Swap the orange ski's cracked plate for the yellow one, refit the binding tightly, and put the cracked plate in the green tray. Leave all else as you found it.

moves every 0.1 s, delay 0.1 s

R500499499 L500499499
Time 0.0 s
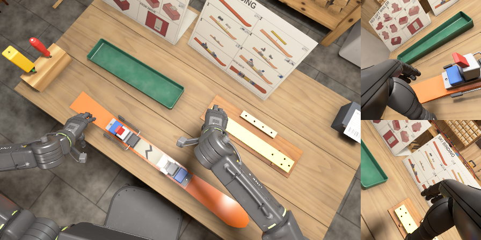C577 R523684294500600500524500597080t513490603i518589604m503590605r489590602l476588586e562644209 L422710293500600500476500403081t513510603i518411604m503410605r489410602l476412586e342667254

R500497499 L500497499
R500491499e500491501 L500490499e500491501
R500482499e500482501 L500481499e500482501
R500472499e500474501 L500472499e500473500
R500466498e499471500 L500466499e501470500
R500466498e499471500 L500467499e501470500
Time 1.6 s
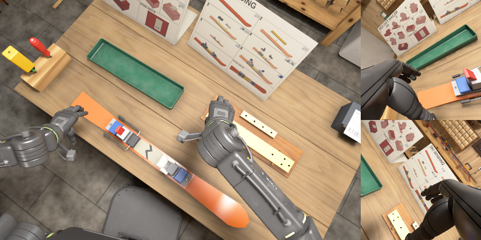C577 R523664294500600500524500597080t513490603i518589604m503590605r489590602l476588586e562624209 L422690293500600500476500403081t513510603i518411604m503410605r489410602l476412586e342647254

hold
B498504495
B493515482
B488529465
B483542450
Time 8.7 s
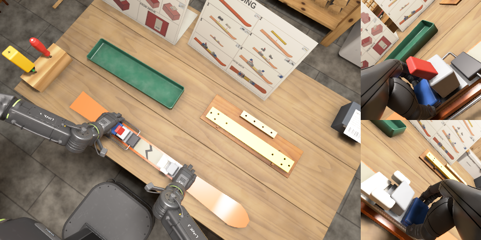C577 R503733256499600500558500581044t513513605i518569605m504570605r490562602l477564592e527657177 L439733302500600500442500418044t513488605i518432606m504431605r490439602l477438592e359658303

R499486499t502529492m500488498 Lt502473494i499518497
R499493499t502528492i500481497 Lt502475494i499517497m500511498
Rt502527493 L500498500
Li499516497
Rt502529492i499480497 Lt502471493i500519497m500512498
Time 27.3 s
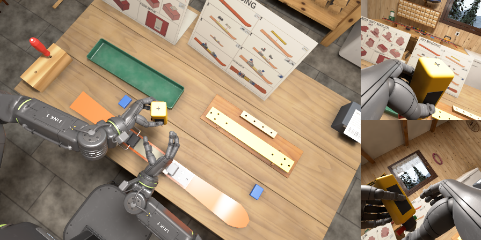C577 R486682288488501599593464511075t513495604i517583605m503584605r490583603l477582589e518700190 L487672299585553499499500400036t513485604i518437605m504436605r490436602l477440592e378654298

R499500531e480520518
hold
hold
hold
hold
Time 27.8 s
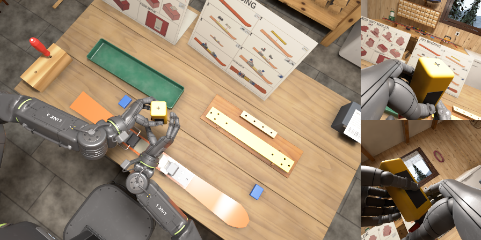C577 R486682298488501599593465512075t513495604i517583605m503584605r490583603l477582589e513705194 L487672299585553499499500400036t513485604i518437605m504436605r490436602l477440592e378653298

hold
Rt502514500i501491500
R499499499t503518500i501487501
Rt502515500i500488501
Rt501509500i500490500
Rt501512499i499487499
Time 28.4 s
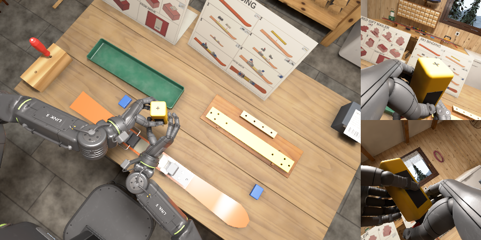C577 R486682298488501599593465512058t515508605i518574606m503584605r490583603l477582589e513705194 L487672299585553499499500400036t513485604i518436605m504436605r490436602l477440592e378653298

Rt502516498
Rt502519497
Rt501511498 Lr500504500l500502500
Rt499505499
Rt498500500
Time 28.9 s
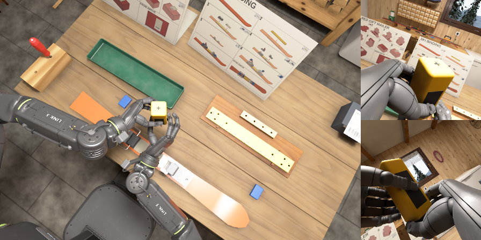C577 R486682299488501599593465512046t517518604i517571606m503584605r490583603l477582589e513705194 L487672299585553499499500400036t513485604i518437605m504436605r489436602l476440592e378653298

Rt497495501
Rt496491501
Rt495489501
hold
Rt500501500i500496500
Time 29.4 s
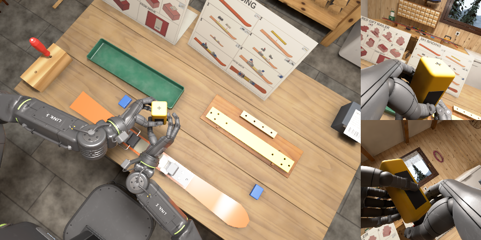C577 R486682298488501599593465512056t513508605i517569606m503584605r490583603l477582589e513705194 L486672299585553499499500400036t513485604i518437605m504436605r489436602l476441592e378653298

R499499499t503506500i500501500l500501500e498505499
R500499491t503505500i500502500m500501500r500501500e498511491
R501499477t502501500i500502500m500502500r500502500l500501499e497520479
R502499462t501498500i500501500m500503500r500503500l500502499e498526466
R502499452t501497500i500502500m500504500r500504500l500503499e497529459
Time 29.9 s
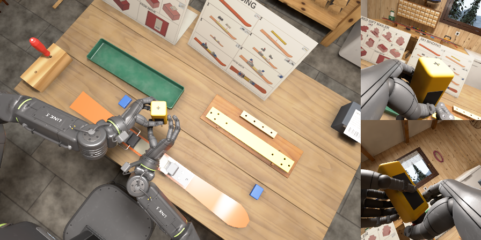C577 R486682295488501599593465512055t515511605i517572606m503585605r490584603l477583588e513707192 L487672299585553499499500400036t513485604i518437605m504436605r489436603l476441592e378653298

R501499456t499487500i500510500m500505500r500504500l500504498e496524463
R500499471t498487499r500503500l500503498e497516475
Rt498489499r500502500
Ri501502499l499501500
Rm500498501l499500500
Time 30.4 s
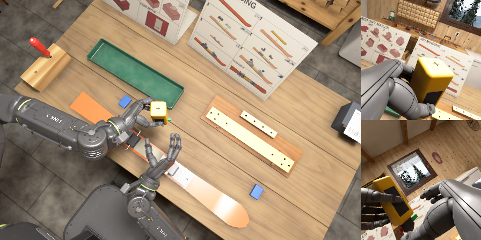C577 R486682282488501599593465512077t513497605i517582606m503590605r489590603l477586587e511716179 L487672299585553499499500400036t513485604i518437605m504436605r489436603l476441592e378653298

Rm500497500r500499500l499499501
Ri500501500m500495500r500497500l500498501
Rm500495500r500496500l500497501
Rr500496499
R499499499r500497499l500499501 Lt502468490r501505499
Rl501499501
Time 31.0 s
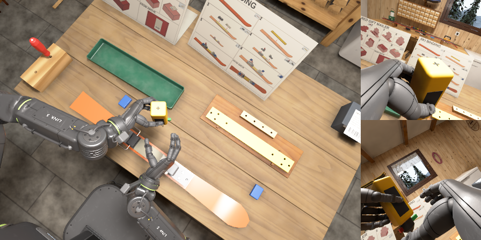C577 R486682282488501599593465512075t513496605i518583605m503584605r490584602l476583588e511716179 L487672299585553499499500400036t513485604i518437605m504436605r490436603l476441592e378653298

hold
Rl501500500
Rl500501500
hold
R502499497499499499500
R517501486494498497500
R535502474488497495500
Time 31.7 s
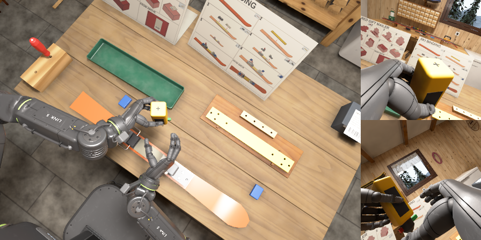C577 R486682282488501599593465512075t513496604i518583605m503584605r490584602l477582589e511716179 L487672299585553499499500400036t513485605i518437605m504436605r490436603l476441592e378653298

R550503464483496494500e537455438 Lt502469490
R555503460481495493500e536443430
R556503460481495493500e528437428
R556503460481495492500e517436430
R556504461480495492500e508436434
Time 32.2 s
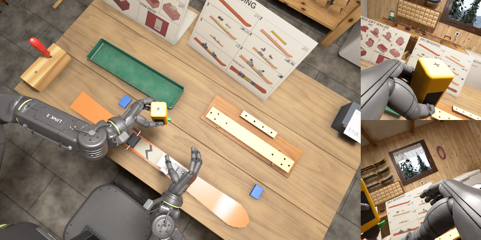C577 R504685270483523596589462525075t513496604i518583605m503584605r490584602l477582589e523699156 L487672299585553499499500400036t512485604i518437605m504436605r490436603l476441592e378654298

R556504460480495492500
R557504460480496492500
R556503460480496492500
R556503460480496493500
R553503462482496493500
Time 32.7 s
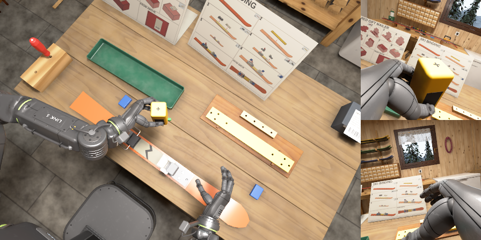C577 R527688253481550584582462542075t513496604i518583605m503584605r490584602l477582589e523676132 L487672299585553499499500400036t512485604i518437605m504436605r490436603l476441592e378654298

R538500473488497495500
R520499485
hold
hold
hold
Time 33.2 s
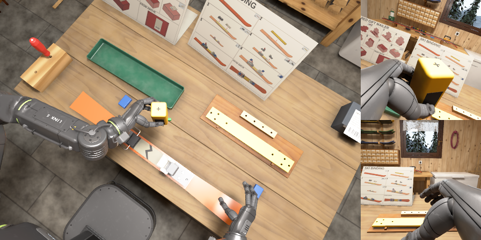C577 R542689243481564574578464551075t513496604i518583605m503584605r490584602l477582589e520669124 L487672299585553499499500400036t512485604i518437605m504436605r490436603l476441592e378654298

hold
Lt504469490l501500500
hold
R497500500
hold
hold
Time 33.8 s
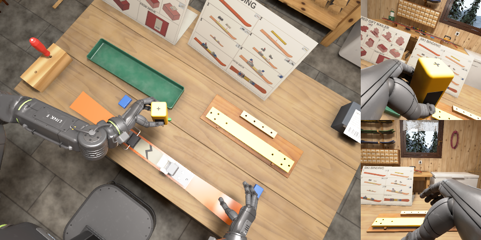C577 R542689243481565574578464551075t513496604i518583605m503584605r490584602l477582589e520669124 L487672299585553499499500400036t513485605i518437605m504436605r490436602l477441592e378654298

hold
hold
L500500496500502500500
L510507484500510500500
L525518461500525500500e513526502
L539526435501541501500e523540501
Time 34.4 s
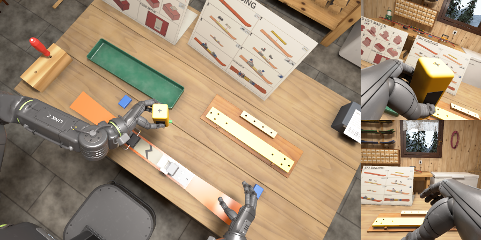C577 R541689243481565574578464551075t513496604i518583605m503584605r490584602l477582589e520669124 L490674294584553491489500401036t513485605i518437605m504436605r490436602l477441592e379656299

L544525418501551500500e531548498
L539516416501551499500e532540495
L529505427500543498500e529530493
L518498446500532498500e524516493
L509495467500519498500e515510495
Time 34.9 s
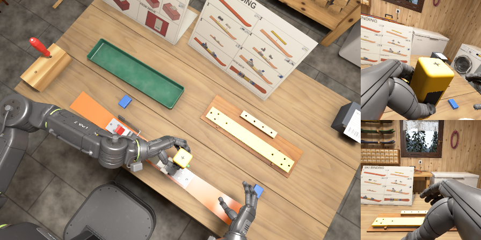C577 R541689243481565574578465551075t513496604i518583605m503584605r490584602l477582589e520669124 L504681265565555447436500423036t514485605i518437605m504436605r490436602l477441592e389669297

Le509503497
hold
L499499499
hold
hold
hold
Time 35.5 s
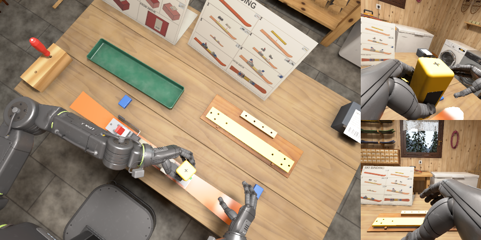C577 R541689243481565574578464551075t513496604i518583605m503584605r490584602l477582589e520669124 L505680259559554439427501431036t514485605i518437605m504436605r490436602l477441592e393671296

hold
L497498499t502469490
hold
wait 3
L498510500500501500500
L498523500
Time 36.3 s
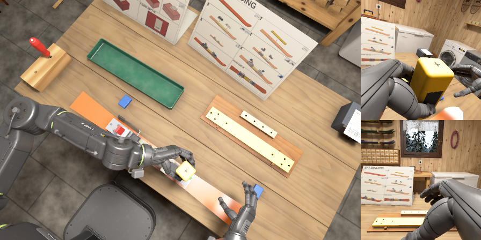C577 R541689243481565574578464551075t513496604i518583605m503584605r490584602l477582589e520669124 L505681258558554439427501431036t513485605i518437605m504436605r490436602l477441592e393671296

L498533501
L498534501
L498525500
hold
hold
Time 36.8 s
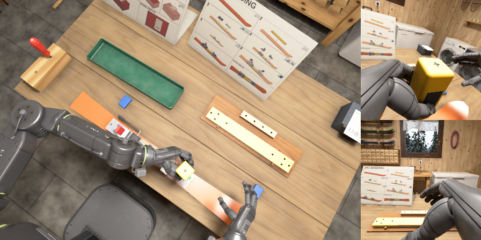C577 R541689243481565574578464551075t513496604i518583605m503584605r490584602l477582589e520669124 L505692259558554439427501432036t513485605i518437605m504436605r490436602l477441592e392679296

hold
L498499500
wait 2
Lt501469490r500504500l499500500
hold
Lt502469490
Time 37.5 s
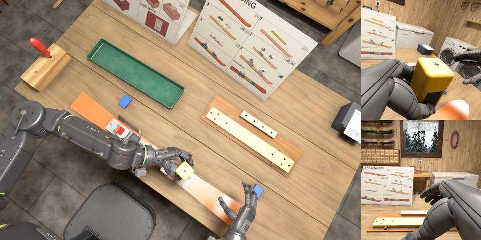C577 R541689243481565574578464551075t513496604i518583605m503584605r490584602l477582589e520669124 L505693259558554439427501432036t513485604i518437605m504436605r490436603l477441592e392679296

Lr500505499
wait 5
L499502500500499501500
L500505500500498502500
L500507499500498502500
L500507499
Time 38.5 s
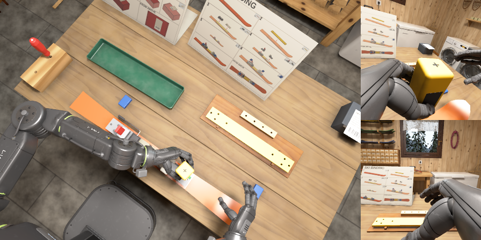C577 R541689243481565574578464551075t513496604i518583605m503584605r490584602l477582589e520669124 L505694259558555440428500431036t512485604i518437605m504436605r489436603l476441592e393680295

L499506499500499501500
L498505500
L498504500
L498503500
hold
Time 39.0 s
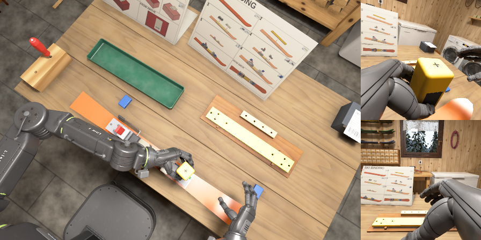C577 R541689243481565574578464551075t513496604i518583605m503584605r490584602l477582589e520669124 L506696259558555440428499430036t512485604i518437605m504436605r490436603l476441592e393681295

hold
hold
L499503500e500499500
L498505499
L498506499
L498506499
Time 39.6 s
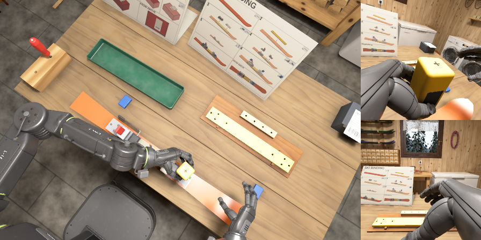C577 R541689243481565574578464551075t513496604i518583605m503584605r490584602l477582589e520669124 L505697259558555440429500430036t514485605i518437605m504436605r490436603l476441592e393682295

L499506500
hold
hold
L499506499
hold
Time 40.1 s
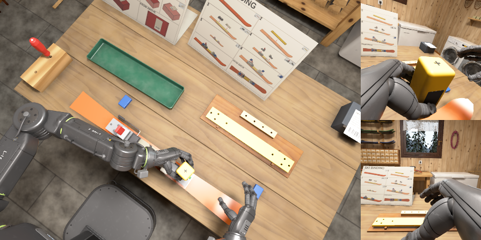C577 R541689243481565574578464551075t513496604i518583605m503584605r490584602l477582589e520669124 L505697259559555440428500430036t515485605i519437605m505436605r490436603l476441592e392682295

hold
hold
L499505500
hold
hold
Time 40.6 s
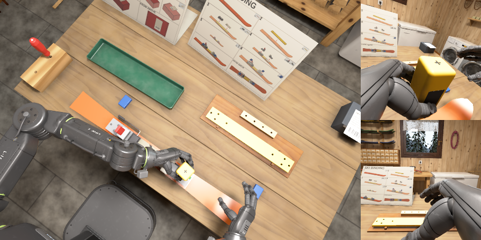C577 R541689243481565574578464551075t513496604i518583605m503584605r490584602l477582589e520669124 L505697259559555440428500430036t515485605i519437605m505436605r490436603l476441592e392682295

L499505499
hold
hold
hold
L499505499
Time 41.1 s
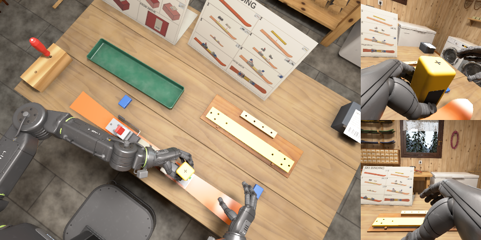C577 R541689243481565574578464551075t513496604i518583605m503584605r490584602l477582589e520669124 L505696259559555440428500430036t516485605i519437605m505436605r490436603l476441592e392682295

hold
hold
hold
L499506500
L499506500
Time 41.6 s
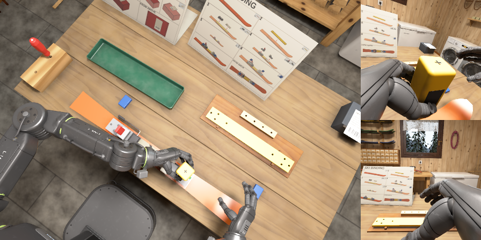C577 R541689243481565574578464551075t513496604i518583605m503584605r490584602l477582589e520669124 L505696259559554440428501430036t516485605i519437605m505436605r490436603l476441592e392681295

L499506500
hold
L500506499
L500506499
hold
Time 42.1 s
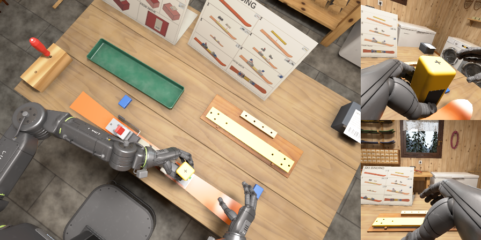C577 R541689243481565574578464551075t513496604i518583605m503584605r490584602l477582589e520669124 L505696259559554440428501430036t516485605i519437605m505436605r490436603l476441592e393681295

L499506499
hold
L499504499
L499501500
L499497499
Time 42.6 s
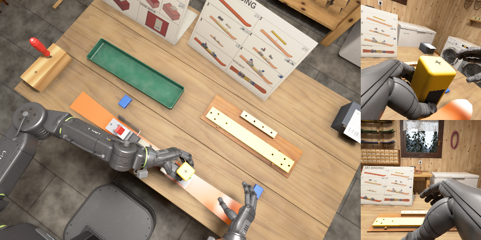C577 R541689243481565574578464551075t513496604i518583605m503584605r490584602l477582589e520669124 L505696259559555440428500430036t516485605i519437605m505436605r490437603l476441592e393681295

R499499500 L499493499
L498489499
L498486499
L497486499
L498490500
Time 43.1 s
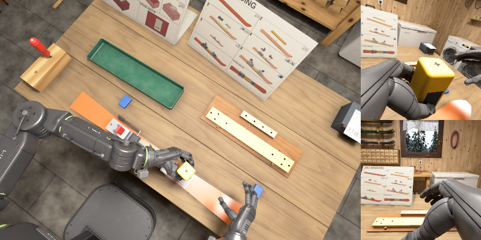C577 R541689243481565574578464551075t513496604i518583605m503584605r490584602l477582589e520669124 L506693259558555440429499430036t513485604i518437605m504436605r489436603l476441592e393679295

hold
hold
hold
L498499499
hold
L494500494500501499500e497501501
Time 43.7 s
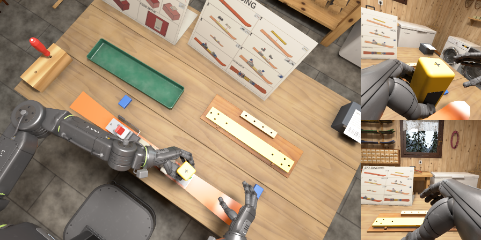C577 R541689243481565574578464551075t513496604i518583605m503584605r490584602l477582589e520669124 L506691259558555440429499430036t513485604i518437605m504436605r489436603l476441592e393678295

L486503485499502498500e494506501
L483505481499502497500e492509501
hold
L492501492
hold
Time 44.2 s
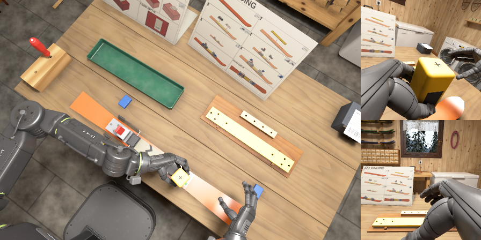C577 R541689243481565574578464551075t513496604i518583605m503584605r490584602l477582589e520668124 L501692254558553439427500431036t513485604i518437605m504436605r489436603l476441592e391680296

hold
hold
L499503499500500501500
L499506499
L500508499500499501500
L499507500
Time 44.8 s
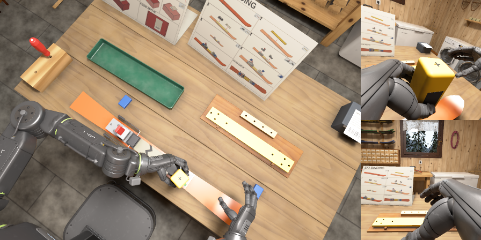C577 R541689243481565574578464551075t513496604i518583605m503584605r490584602l477582589e520668124 L502694253558554438427500431036t513485604i518437605m504436605r489436603l476441592e391681296

L499506500
L498505500
L498504500
L498504500
hold
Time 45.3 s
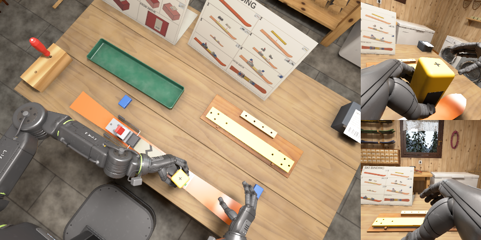C577 R541689243481565574578464551075t513496604i518583605m503584605r490584602l477582589e520668124 L502697253558554439428499431036t513485604i518437605m504436605r489436603l476441592e391683295

hold
hold
hold
L499503500
L499505500
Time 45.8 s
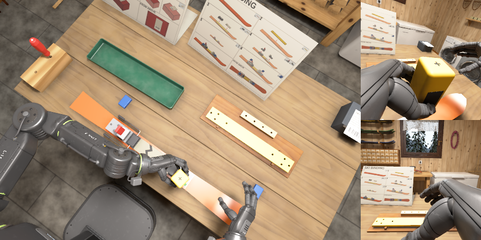C577 R541689243481565574578464551075t513496604i518583605m503584605r490584602l477582589e520668124 L502697254558553439428500431036t514485604i518437605m504436605r489436603l476441592e391683295

L499506500
L499507500
hold
hold
hold
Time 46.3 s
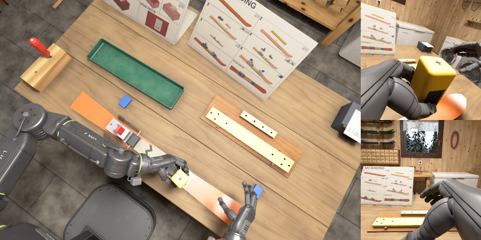C577 R541689243481565574578464551075t513496604i518583605m503584605r490584602l477582589e520668124 L502697254559553439428501431036t515485604i519437605m505436605r490436603l476441592e391684295

L499507499
hold
hold
hold
L499507500
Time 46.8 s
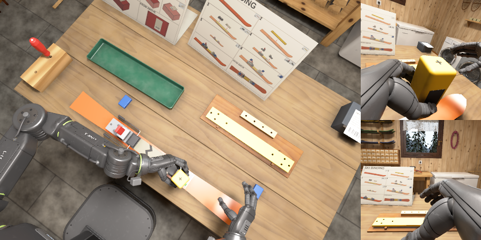C577 R541689243481565574578464551075t513496604i518583605m503584605r490584602l477582589e520669124 L502697254559553439428501431036t516485604i519437605m505436605r490437603l476441592e391684295

L499507500
L499506500
hold
hold
hold
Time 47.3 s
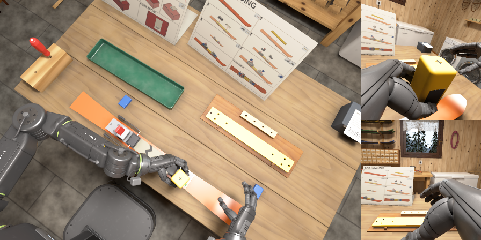C577 R541689243481565574578464551075t513496604i518583605m503584605r490584602l477582589e520669124 L502697254559553439428501431036t516485604i519437605m505436605r490437603l476441592e391684295

L499507499
L499507499
hold
L499507499
hold
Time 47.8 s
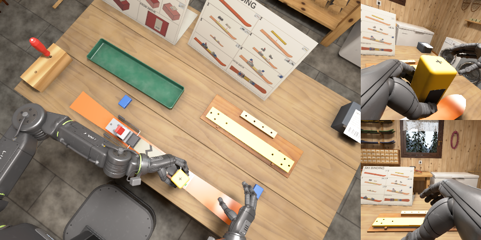C577 R541689243481565574578464551075t513496604i518583605m503584605r490584602l477582589e520669124 L501696254559553439428501431036t517485604i520437605m505436605r490437603l476441592e391684295

L499507499
hold
L500507500
hold
L500507500
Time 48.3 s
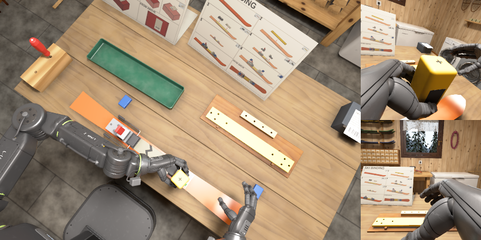C577 R541689243481565574578464551075t513496604i518583605m503584605r490584602l477582589e520669124 L501696253559553439428501431036t517485604i520437605m505436605r490437603l476441592e391684295

L499507499
hold
L499507499
hold
L499505500
